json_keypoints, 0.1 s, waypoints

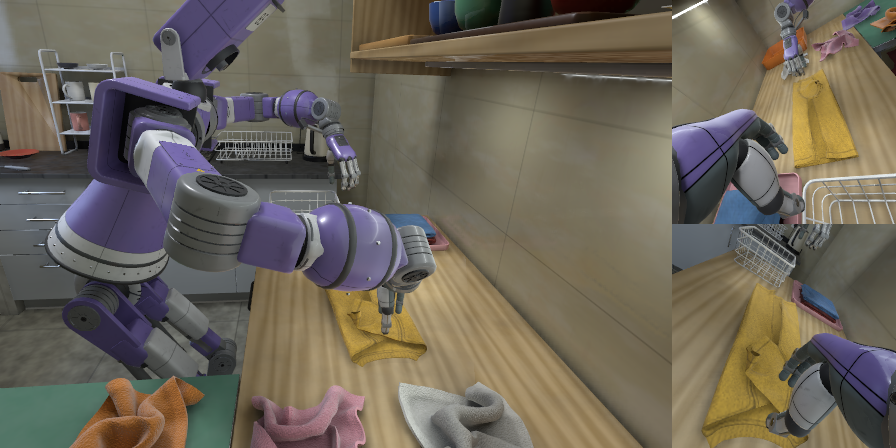R 471 -302 72, 0 2 -100, 24 97 2, 44, tips 15 17 124, 21 77 125, 4 77 125, -12 77 121. L 448 182 200, 0 0 -100, -40 91 -1, 57, tips 15 -11 125, 21 -82 125, 4 -83 125, -12 -83 122. Base. Camera 268 -909 528, 15 91 -38, 99 -15 4
{"right": {"points": [471.5, -303.7, 192.4, 463.1, -332.8, 71.9, 478.8, -270.3, 72.9], "thumb": [15.1, 17.3, 124.1], "index": [21.1, 76.9, 124.8], "middle": [4.0, 76.6, 125.3], "ring": [-12.3, 77.0, 121.3]}, "left": {"points": [447.2, 182.6, 320.0, 432.1, 217.3, 199.8, 463.1, 147.0, 200.2], "thumb": [14.9, -10.7, 124.6], "index": [20.8, -82.4, 125.2], "middle": [3.9, -82.7, 125.1], "ring": [-12.3, -83.2, 121.8]}, "base": [0.0, 0.0, 0.000]}

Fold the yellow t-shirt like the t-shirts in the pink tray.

{"right": {"points": [475.7, -306.2, 187.4, 469.2, -334.9, 66.7, 480.3, -271.2, 68.2], "thumb": [15.1, 17.1, 124.1], "index": [21.1, 77.0, 124.8], "middle": [4.0, 77.1, 125.2], "ring": [-12.3, 77.5, 121.1]}, "left": {"points": [447.6, 191.7, 320.9, 434.8, 227.0, 200.8, 461.0, 155.5, 201.0], "thumb": [15.0, -11.2, 124.5], "index": [20.7, -82.6, 125.2], "middle": [4.0, -82.6, 125.0], "ring": [-12.2, -83.3, 121.1]}, "base": [-0.4, 0.0, 0.000]}
